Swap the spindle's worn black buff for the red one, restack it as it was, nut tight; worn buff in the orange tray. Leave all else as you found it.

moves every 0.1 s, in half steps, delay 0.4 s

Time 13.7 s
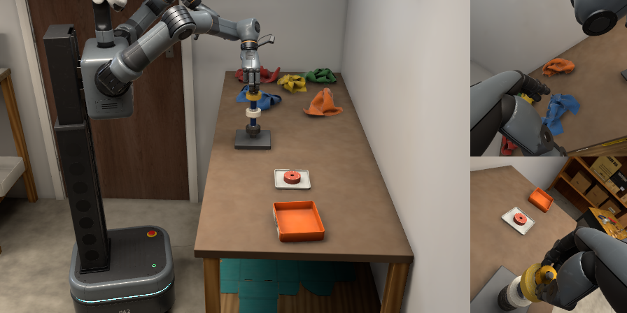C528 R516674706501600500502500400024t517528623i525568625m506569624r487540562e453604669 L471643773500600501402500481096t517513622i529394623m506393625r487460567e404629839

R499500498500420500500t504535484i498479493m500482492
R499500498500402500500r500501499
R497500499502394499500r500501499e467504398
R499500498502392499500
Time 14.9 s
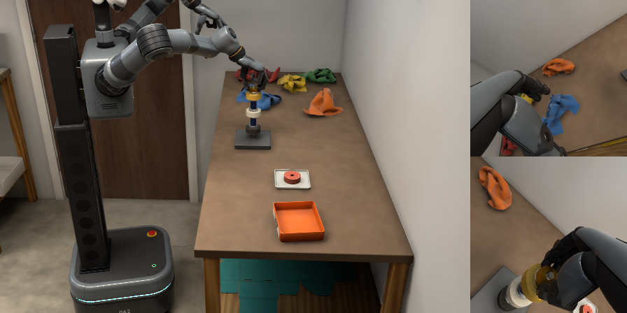C528 R515674706500600500598500519024t516528623i525568625m506569624r487542557e439609627 L471643773500600501402500481096t517513622i529394623m506393625r487460567e404629839

R503496498500414500500t507536484i498481493r500501500e546558503
R504496500500408500500
R504496500500400500500
R503496501500396500500
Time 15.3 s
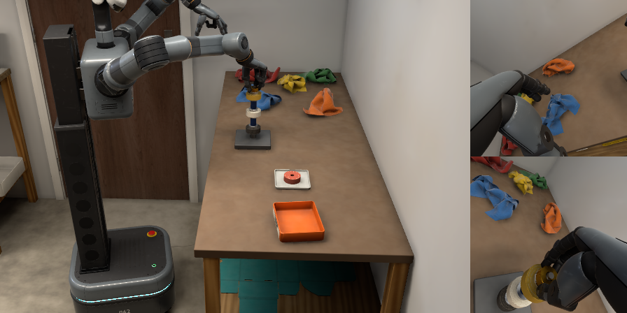C528 R515674706500600500565500576024t516528623i525567625m506568624r487542557e439616622 L471643773500600501402500481096t517513622i529394623m506393625r487460567e405629839

R504496502498392501500
R504496502498392501500e563520598
R502496503498394501500
R502496503498406501500t503535484i498479493
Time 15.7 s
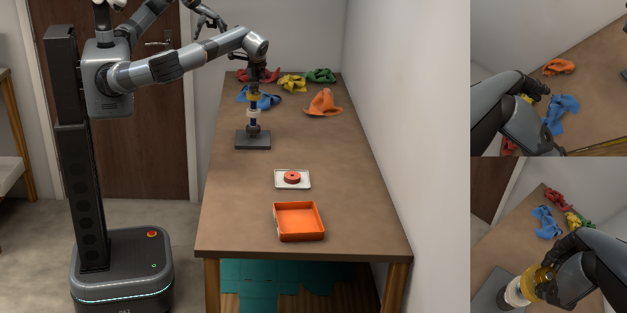C528 R516674705501600500500500600024t518528623i525568625m506568624r486543557e450626626 L471643773500600501402500481096t517513622i529394623m506393625r487460567e404629839

R502496503498424501500e523502582
R499496503498456501500
hold
R499496503497498499500
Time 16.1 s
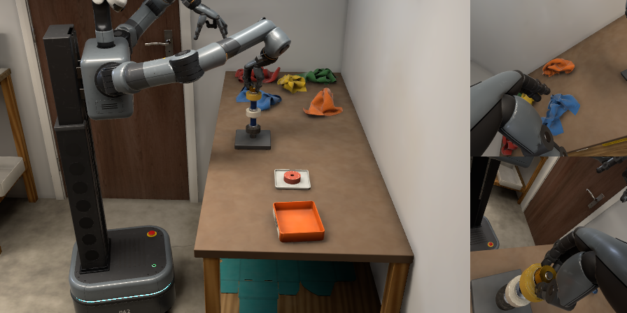C528 R516674705500600500427500568024t519528623i525568625m506568624r486543557e463632644 L471643773500600501402500481096t517513622i529394623m506393625r487460567e404629839

hold
hold
R499496503498506501500t502529489i499483495m500485494
R499496503500514500500t500511497i500493498m500494498
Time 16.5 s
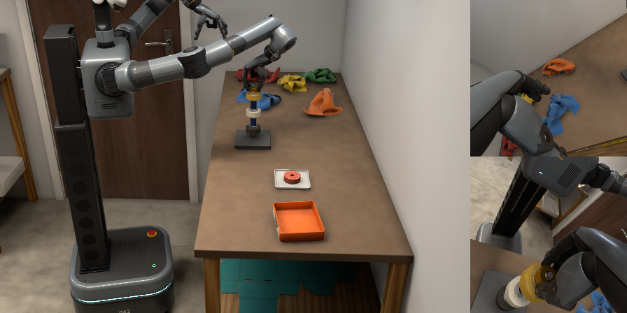C528 R516674705499600501408499538024t518528623i525568625m506568624r486543557e466632655 L471643773500600501402500481096t517513622i529394623m506393625r487460567e405629839

R499496503500528500500t500499500i500501500m500501500
R499496503500544500500i500501500
R499498503500568500500t501499500i500502500m500502500e474484436
R498498501500590500500t500499500i500501500m500502500
